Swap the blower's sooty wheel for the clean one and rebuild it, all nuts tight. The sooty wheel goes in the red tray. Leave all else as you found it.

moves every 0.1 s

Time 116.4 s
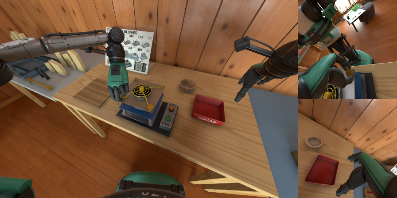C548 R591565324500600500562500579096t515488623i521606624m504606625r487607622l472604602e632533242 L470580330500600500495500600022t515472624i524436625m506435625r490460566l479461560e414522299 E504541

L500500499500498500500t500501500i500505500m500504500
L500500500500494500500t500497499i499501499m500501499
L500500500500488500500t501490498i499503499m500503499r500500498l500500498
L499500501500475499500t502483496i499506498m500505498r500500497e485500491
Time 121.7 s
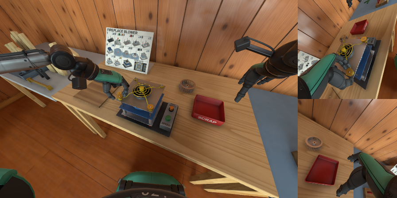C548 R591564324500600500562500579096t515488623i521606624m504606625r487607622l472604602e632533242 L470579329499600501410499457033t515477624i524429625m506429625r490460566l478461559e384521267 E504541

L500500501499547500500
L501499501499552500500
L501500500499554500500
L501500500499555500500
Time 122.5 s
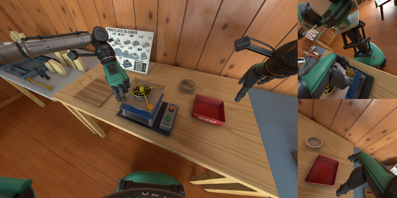C548 R591565324500600500562500579096t515488623i521606624m504606625r487607622l472604602e632533242 L470580329501600501458500591033t515477624i524429625m506429625r490460566l478461559e407523294 E504541

L501500500500543502500
L500499500499521502500
hold
hold
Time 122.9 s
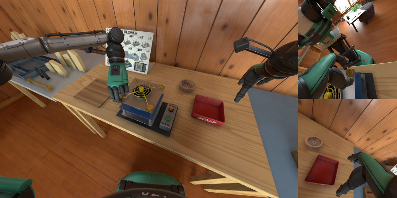C548 R591565324500600500562500579096t515488623i521606624m504606625r487607622l472604602e632533242 L470580330500600500495500600033t515477624i524429625m506429625r490460566l478461559e414522299 E504541

L500500500
Lt500495500i500505500m500504500
hold
Lt500495500i500505500m500504500
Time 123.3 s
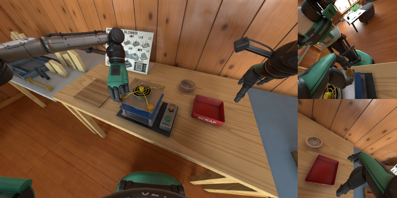C548 R591565324500600500562500579096t515488623i521606624m504606625r487607622l472604602e632533242 L470580330500600500495500600026t515474624i524433625m506432625r490460566l478461559e414522299 E504541

Lt500496500i500505500m500504500
L500500500500499500500t500496500i500505500m500504500
L500500500500498500500t500499500i500505500m500504500
L500500500500494500500t500497499i499502499m500501499
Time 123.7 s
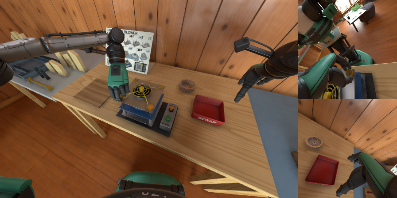C548 R591565324500600500562500579096t515488623i521606624m504606625r487607622l472604602e632533242 L470580330499600500494500600021t515472625i524437626m506435625r490460566l478461559e414522299 E504541

L500500500501487500500t501490497i499504498m500504498r500500498l501500499
L500500500501475499500t502483495i498506497m500506497r500500497l501500497e484498490
L499499500500459499500t502483495i499508498m500508497
L499499500500449499500r500500497
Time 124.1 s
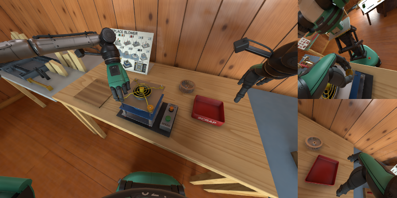C548 R591565325500600500562500579096t515488623i521606624m504606625r487607622l472604602e632533242 L470580330499600500457499590018t515469624i524437625m506435625r490460563l479461557e407522294 E504541

L500499500500446499500r500500497l500500498e463503470
L499499500500445499500i498508497l500500498
L499499501501445499500r500500497l500499498e466500463
L499499501501445499500
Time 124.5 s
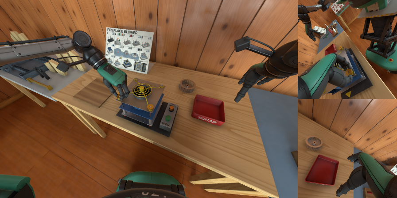C548 R591565324500600500562500579096t515488623i521606624m504606625r487607622l472604602e632533242 L470579329498600500405499531018t515469624i524437625m506435625r490460560l479460555e392522280 E504541

L499499501501446498500r500499497l500499498e474499463
L499499501501449498500
L500499501501454499500
L500499501501457499500t501486495i498509497r500499498l500499498
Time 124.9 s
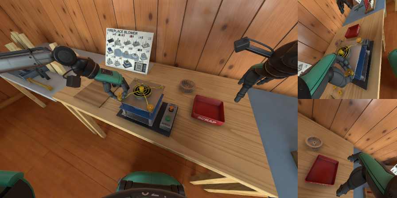C548 R591565324500600500562500579096t515488623i521606624m504606625r487607622l472604602e632533242 L470580330499600499409499457018t515469624i524437625m506435625r490459558l478459553e384523268 E504541

L499499501500458499500
L499499501500458499500
Re500499500 L500499501500456500500t501486496i498509498r499498499e505501510
L500499501500452500500
